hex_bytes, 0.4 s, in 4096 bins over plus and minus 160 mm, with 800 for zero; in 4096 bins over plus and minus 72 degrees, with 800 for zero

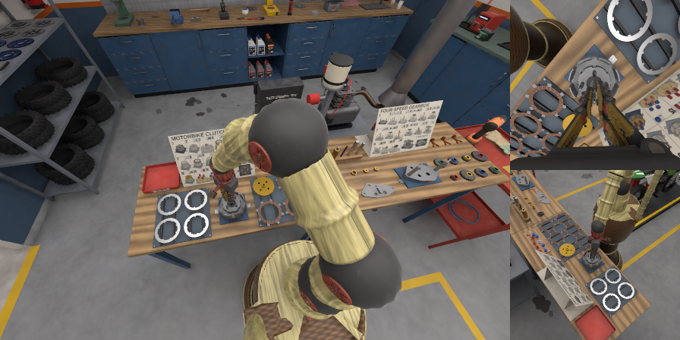R -117 798 382, -1 100 0, -86 -1 51, 8. Base. Camera 926, 0 83 56, 100 0 0

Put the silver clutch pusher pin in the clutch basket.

7F17FC818800800800FF9800800800
